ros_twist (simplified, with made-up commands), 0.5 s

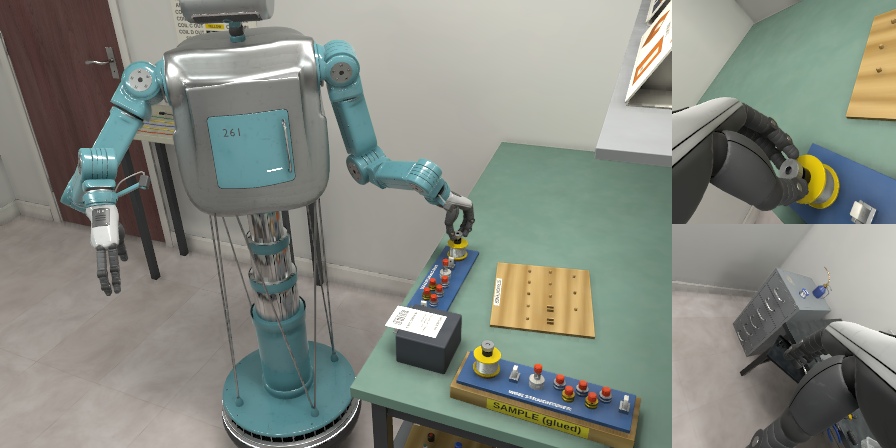R 492 -283 1080, 0 0 -100, 100 0 0, 96, tips 15 -12 123, 21 106 124, 4 106 125. L 224 502 906, 0 0 -100, 50 -86 0, 20, tips 15 -29 125, 24 -64 125, 6 -64 126. Base. Camera 1627 84 1778, -87 6 -49, 11 99 -7

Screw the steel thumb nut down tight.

right_twist: {linear: {x: 0.000, y: 0.000, z: 0.000}, angular: {x: 0.00, y: 0.00, z: 0.00}}
right_gripper: {position: 0.096}
right_thumb: {thumb_x: 0.000, thumb_y: 0.000, thumb_z: 0.000}
right_index: {index_x: 0.000, index_y: 0.000, index_z: 0.000}
right_middle: {middle_x: 0.000, middle_y: 0.000, middle_z: 0.000}
left_twist: {linear: {x: -0.001, y: 0.002, z: -0.001}, angular: {x: -0.01, y: 0.01, z: -1.65}}
left_gripper: {position: 0.003}
left_thumb: {thumb_x: 0.001, thumb_y: -0.013, thumb_z: -0.004}
left_index: {index_x: 0.000, index_y: 0.007, index_z: 0.000}
left_middle: {middle_x: 0.000, middle_y: 0.006, middle_z: -0.003}
cmd_vel: {linear: {x: 0.000, y: 0.000}, angular: {z: 0.000}}
